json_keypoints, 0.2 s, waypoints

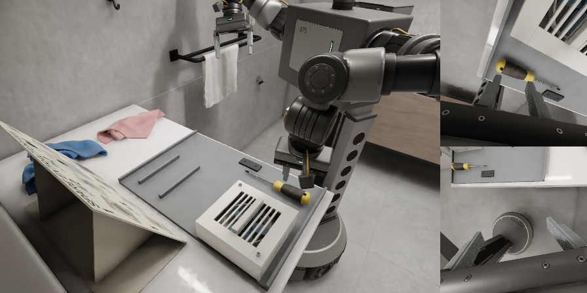R 354 -152 274, 14 41 -90, 71 -68 -20, 110. L 410 338 106, -22 -21 -95, 68 -74 0, 43. Base. Camera 758 675 527, -32 -74 -59, -92 39 0
{"right": {"points": [337.4, -201.2, 381.5, 307.9, -107.4, 286.8, 399.6, -195.6, 260.2]}, "left": {"points": [436.6, 362.9, 220.1, 431.0, 315.2, 105.8, 388.5, 361.3, 105.8]}, "base": [0.0, 0.0, 0.000]}

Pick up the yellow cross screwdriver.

{"right": {"points": [337.2, -201.2, 381.3, 307.8, -107.5, 286.6, 399.4, -195.8, 260.0]}, "left": {"points": [407.7, 385.3, 214.0, 419.5, 335.1, 101.2, 362.4, 361.3, 101.1]}}
